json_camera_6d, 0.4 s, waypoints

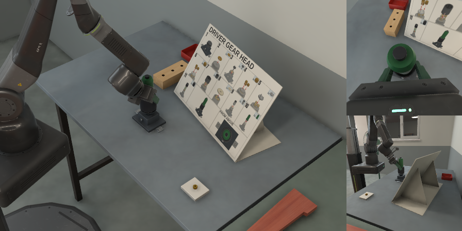R -89 -63 1749, 29 20 94, 89 31 -34, 58. Base. Camera 2022, 0 -74 -67
{"arm": {"position": [-0.089, -0.063, 1.749], "rotation": [0.357, -0.930, 0.090, 0.889, 0.308, -0.340], "gripper": 0.058}, "base": [0.000, 0.000, 0.000]}

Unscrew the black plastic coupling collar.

{"arm": {"position": [-0.088, -0.064, 1.749], "rotation": [0.148, -0.979, 0.142, 0.981, 0.127, -0.150], "gripper": 0.048}, "base": [0.000, 0.000, 0.000]}
